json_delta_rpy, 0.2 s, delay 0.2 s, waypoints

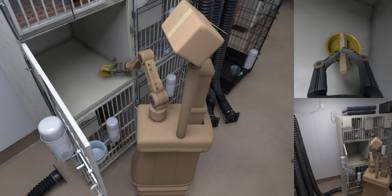R 359 -368 992, 75 -43 -50, -37 -90 23, 8, tips 0 -13 122, 10 3 121, -10 16 123. Camera 146 831 1973, -2 -69 -73, -100 2 0

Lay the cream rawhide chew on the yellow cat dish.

{"arm": {"position": {"x": 0.1, "y": 2.1, "z": -14.0}, "rotation": {"roll": 0.2, "pitch": 0.4, "yaw": 0.3}, "grip": 0.00, "thumb": {"thumb_x": 0.0, "thumb_y": 6.0, "thumb_z": -2.2}, "index": {"index_x": 0.0, "index_y": -0.1, "index_z": -0.3}, "middle": {"middle_x": 0.0, "middle_y": -12.0, "middle_z": -4.3}}}
